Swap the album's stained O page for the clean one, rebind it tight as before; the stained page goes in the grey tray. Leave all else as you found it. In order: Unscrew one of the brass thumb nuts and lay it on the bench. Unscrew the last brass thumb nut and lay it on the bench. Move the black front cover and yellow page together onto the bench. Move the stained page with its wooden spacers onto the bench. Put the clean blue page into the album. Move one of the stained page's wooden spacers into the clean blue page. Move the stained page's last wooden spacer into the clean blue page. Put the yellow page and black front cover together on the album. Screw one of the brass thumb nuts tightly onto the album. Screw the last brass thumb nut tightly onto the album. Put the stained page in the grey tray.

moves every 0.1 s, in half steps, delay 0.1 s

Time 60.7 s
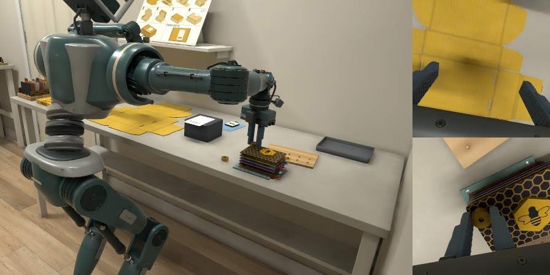C520 R543596496500600500575500434024e512533429 L433564604522593530581500441110e355520623

R500500500502382501500
R500500500502382501500
R500500500502382501500
R500500500502382501500
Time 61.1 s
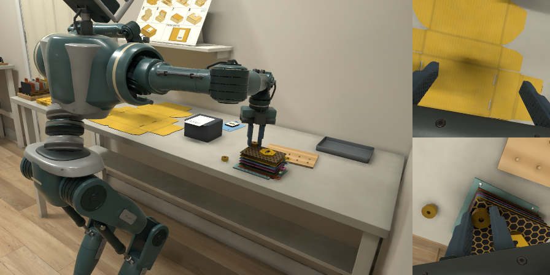C520 R543596496500600500599500517023e512533429 L433564604522593530581500441110e355520623

R500500500502382501500
R500500500500382500500
R500500500502382501500
R500500500502382501500e499506497
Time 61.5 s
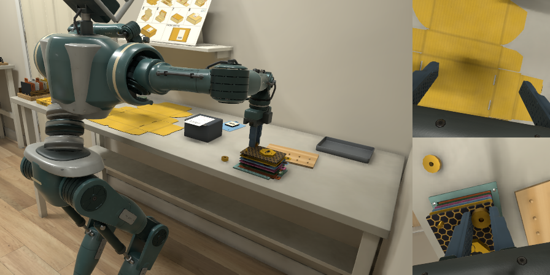C520 R543596496500600499548501588023e512533429 L433564604522593530581500441110e355520623

R500500500503382499500
R502500501503382499500
R502500501502384501500
R502500501502382501500
